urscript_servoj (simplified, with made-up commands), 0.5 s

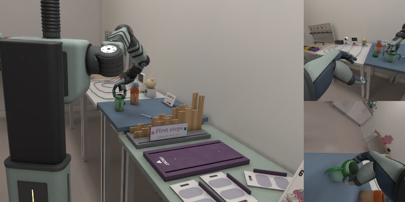R joints 113 -2 -25 75 -60 -10 -42, 571 -166 89, 0 0 -100, 43 90 0, 50, tips 13 8 104, 20 72 105, 5 71 105, -8 36 46. L joints 130 43 6 95 -34 -22 -21, 548 203 200, -10 -71 -70, -95 28 -14, 56, tips 13 -5 104, 20 -73 106, 5 -74 105, -9 -34 56. Torso joints 753. Base. Camera -948 -432 516, 96 5 -28, 7 -100 5
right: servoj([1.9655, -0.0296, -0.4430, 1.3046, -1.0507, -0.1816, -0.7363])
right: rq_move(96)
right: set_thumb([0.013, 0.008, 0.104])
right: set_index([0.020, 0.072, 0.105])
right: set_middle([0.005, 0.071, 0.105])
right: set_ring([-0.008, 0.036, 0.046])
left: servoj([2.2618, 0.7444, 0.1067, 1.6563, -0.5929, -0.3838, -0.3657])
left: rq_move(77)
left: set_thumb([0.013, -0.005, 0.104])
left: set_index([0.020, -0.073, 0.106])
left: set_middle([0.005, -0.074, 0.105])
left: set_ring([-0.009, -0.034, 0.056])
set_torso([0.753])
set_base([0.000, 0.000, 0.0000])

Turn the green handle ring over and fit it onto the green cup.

right: servoj([1.9478, -0.0280, -0.4392, 1.2959, -1.0440, -0.1738, -0.7410])
right: rq_move(143)
right: set_thumb([0.014, 0.027, 0.101])
right: set_index([0.019, 0.064, 0.106])
right: set_middle([0.005, 0.062, 0.104])
right: set_ring([-0.008, 0.036, 0.047])
left: servoj([2.2610, 0.7442, 0.1073, 1.6553, -0.5929, -0.3842, -0.3651])
left: set_thumb([0.012, -0.004, 0.104])
left: set_index([0.020, -0.074, 0.106])
set_base([0.000, 0.000, 0.0005])
